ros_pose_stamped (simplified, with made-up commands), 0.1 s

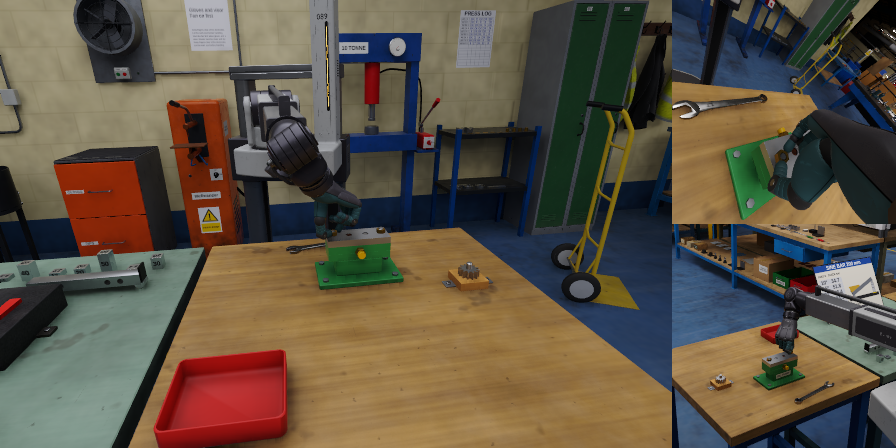R 596 299 96, 0 0 -100, -81 58 0, 1, tips 18 32 105, 19 62 104, 7 33 70, -8 28 65, -17 31 56. Base. Camera 1295 414 394, -92 -15 -36, -15 99 -2
pose: {position: {x: 0.5957, y: 0.2988, z: 0.0961}, orientation: {x: -0.457, y: 0.889, z: -0.001, w: 0.000}}
gripper: {position: 0.0006}
thumb: {thumb_x: 0.0180, thumb_y: 0.0316, thumb_z: 0.1048}
index: {index_x: 0.0185, index_y: 0.0616, index_z: 0.1042}
middle: {middle_x: 0.0066, middle_y: 0.0327, middle_z: 0.0700}
ring: {ring_x: -0.0082, ring_y: 0.0280, ring_z: 0.0652}
little: {little_x: -0.0166, little_y: 0.0306, little_z: 0.0562}
base: {forward: 0.0000, left: 0.0000, turn_left: 0.000}

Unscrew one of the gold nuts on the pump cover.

pose: {position: {x: 0.5951, y: 0.2976, z: 0.0967}, orientation: {x: -0.237, y: 0.972, z: -0.001, w: -0.004}}
gripper: {position: 0.0038}
thumb: {thumb_x: 0.0190, thumb_y: 0.0286, thumb_z: 0.1048}
index: {index_x: 0.0185, index_y: 0.0646, index_z: 0.1042}
middle: {middle_x: 0.0066, middle_y: 0.0329, middle_z: 0.0695}
ring: {ring_x: -0.0079, ring_y: 0.0281, ring_z: 0.0638}
little: {little_x: -0.0161, little_y: 0.0306, little_z: 0.0568}
base: {forward: 0.0000, left: -0.0001, turn_left: 0.000}
